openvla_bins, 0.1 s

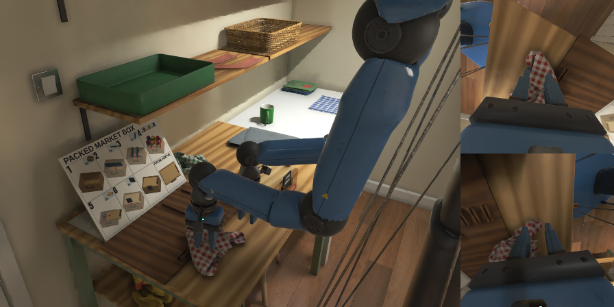R 54 198 1140, 0 88 48, 85 25 -46, 32. L -69 253 1022, -1 87 49, -95 -15 26, 31. Base. Camera 815, 0 -88 -48

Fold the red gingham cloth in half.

128 128 128 128 128 128 86 130 131 125 128 138 133 85 128 128 128
